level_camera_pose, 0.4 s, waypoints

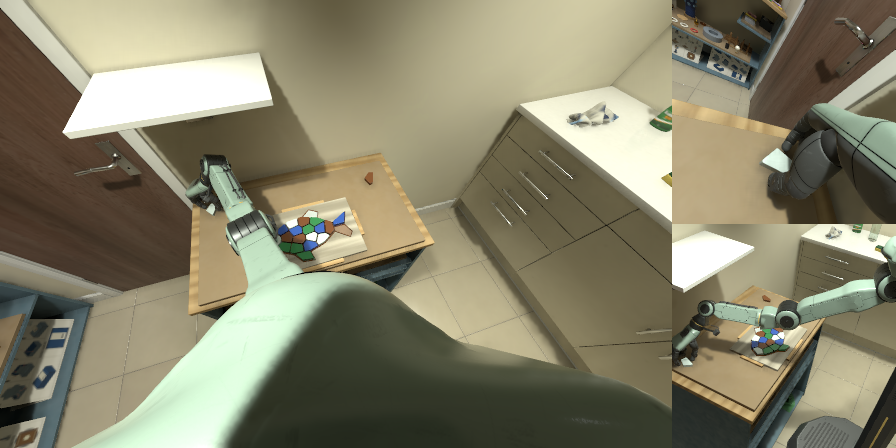R -517 748 546, 0 100 1, -99 0 17, 26, tips 20 25 149, 19 88 150, 8 52 89, -13 48 80. Base. Camera 787, 0 85 53, 100 0 0
R371687386500600501401500517026t500500500i500500500m500500500r500500500 B500500500

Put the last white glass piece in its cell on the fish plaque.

R371687386499600501401499517017t500506500i501493500 B500500501
